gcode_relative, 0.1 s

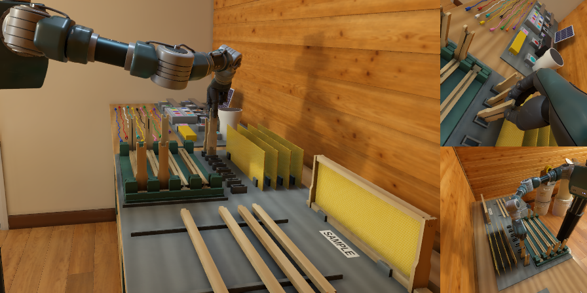R 654 -9 1061, 0 0 -100, 25 97 0, 4, tips 15 36 125, 24 56 126, 5 55 126, -9 40 59, -21 40 54. Base. Camera -58 -1281 1323, 49 84 -25, 87 -50 3

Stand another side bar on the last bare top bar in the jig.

G91 G1 X-9.3 Y14.0 Z4.5 A0.6 B-0.1 C0.0 S0.0
